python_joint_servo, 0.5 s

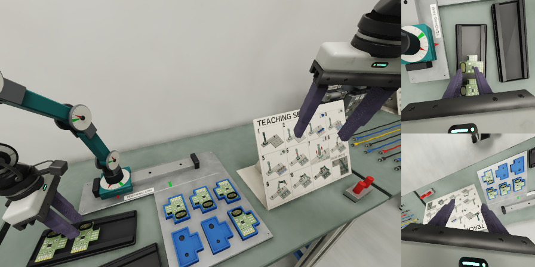R joints 132 68 -94 113 107 -111 70, 382 -342 330, 19 -8 -98, 40 92 0, 78. L joints 84 53 -90 94 -85 78 -42, 487 244 57, -1 -19 -98, -99 -13 4, 36. Torso joints 387. Base. Head -15 34. Camera 156 -23 525, 81 -21 -55, -26 -97 0
right.servo_j([2.299, 1.183, -1.648, 1.975, 1.876, -1.934, 1.222])
right.gripper.move(0.078)
left.servo_j([1.461, 0.918, -1.579, 1.634, -1.486, 1.364, -0.740])
left.gripper.move(0.036)
torso.move(0.387)
base.move(0.000, 0.000, 0.000)
head.move(-0.259, 0.586)

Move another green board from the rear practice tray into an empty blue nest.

left.servo_j([1.459, 0.860, -1.565, 1.572, -1.485, 1.361, -0.886])
